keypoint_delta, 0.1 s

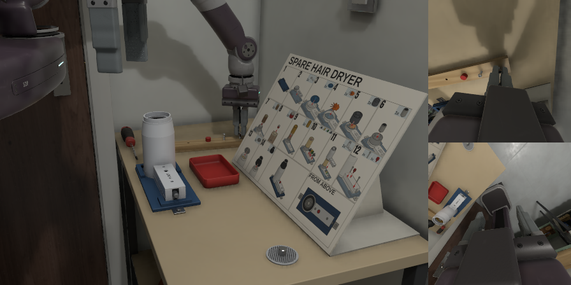R -113 90 542, 1 100 0, -22 0 -97, 71. L 71 386 1120, 0 100 0, 98 0 -20, 8. Base. Camera 429, 0 35 94, 100 0 0

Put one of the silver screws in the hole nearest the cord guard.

L500489500493501501507501498 B500500500
